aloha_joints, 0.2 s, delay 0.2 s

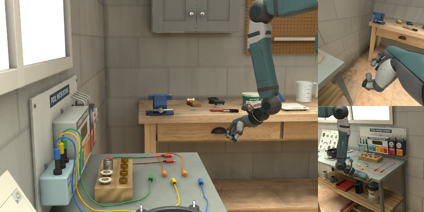R joints 82 89 106 -63 48, 155 -442 54, 49 -27 -83, -48 -88 0, 13, tips 17 27 106, 17 67 107, 6 44 74. Torso joints 980. Base. Camera 1337 592 463, -61 -77 -17, -78 62 0
[1.436, 1.556, 1.850, -1.107, 0.842, 0.14, 0.017, 0.027, 0.106, 0.017, 0.067, 0.107, 0.006, 0.044, 0.074, 0.980, 0.000, 0.000, 0.000]

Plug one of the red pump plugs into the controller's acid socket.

[1.435, 1.556, 1.847, -1.105, 0.842, 0.14, 0.017, 0.027, 0.106, 0.017, 0.067, 0.108, 0.006, 0.044, 0.075, 0.980, 0.050, 0.000, -0.021]
